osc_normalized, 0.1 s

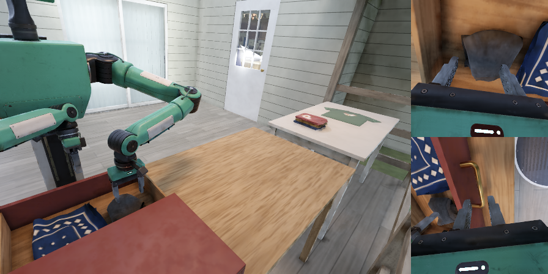R 314 30 918, 34 -1 -94, -94 1 -34, 30. L 504 143 873, 0 0 -100, -1 -100 0, 75. Base. Camera 1081 -50 1391, -65 62 -44, 66 75 7

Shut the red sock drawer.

[0.000, 0.003, 0.000, 0.000, 0.000, 0.000, 0.46, 0.003, 0.029, 0.108, 0.000, 0.000, 0.000, -0.37, 0.000, 0.000, 0.000]
